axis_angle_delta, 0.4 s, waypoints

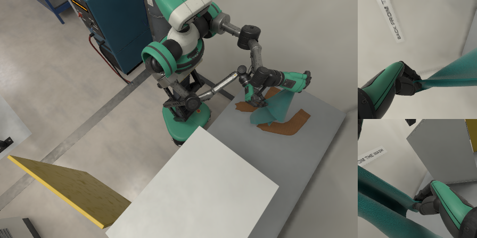R 565 31 1150, 95 16 -27, 17 -99 0, 0, tips 14 40 125, 21 50 126, 4 49 127, -12 48 122, -27 49 110. L 615 74 1355, 14 91 -39, -99 9 -14, 0, tips 14 -44 124, 22 -52 126, 3 -50 127, -12 -47 122, -28 -49 110. Base. Camera 544 -589 1993, -30 27 -91, 75 66 -5

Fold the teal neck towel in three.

right position: 0.7 -1.8 2.0; rotation: -0.72 0.40 0.57 7.7; gripper: 0.1; thumb: 0.8 4.6 -2.8; index: -0.3 -2.6 -1.4; middle: 0.2 -1.5 -0.8; ring: 0.0 0.0 0.0; little: 0.0 0.0 0.0
left position: 0.3 0.1 0.6; rotation: -0.97 -0.14 -0.18 5.0; thumb: 0.7 -4.1 -2.7; index: -0.4 2.6 -1.4; middle: 0.3 1.6 -0.9; ring: 0.0 -0.1 0.0; little: 0.0 0.0 0.0
